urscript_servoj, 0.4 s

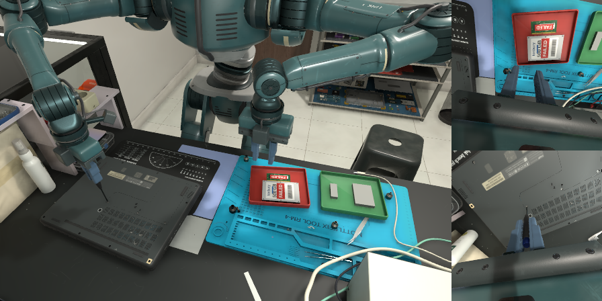R joints 95 31 -110 88 -84 73 -109, 501 -148 131, -1 0 -100, 28 96 0, 10. L joints 99 61 -112 132 -95 78 -112, 329 224 150, -1 0 -100, 4 100 0, 28. Torso joints 413. Base. Camera 824 327 625, -69 -28 -67, -35 94 -3
servoj([1.6638, 0.5439, -1.9255, 1.5384, -1.4619, 1.2725, -1.9014]) # right
rq_move(232) # right
servoj([1.7327, 1.0681, -1.9471, 2.2984, -1.6562, 1.3531, -1.9588]) # left
rq_move(190) # left
set_torso([0.413])
set_base([0.000, 0.000, 0.0000])

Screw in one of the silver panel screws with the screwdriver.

servoj([1.6454, 0.5507, -1.8980, 1.5393, -1.4796, 1.2887, -2.8275]) # right
rq_move(255) # right
servoj([1.7333, 1.0684, -1.9468, 2.2985, -1.6553, 1.3537, -1.9591]) # left
set_base([0.000, 0.000, -0.0002])
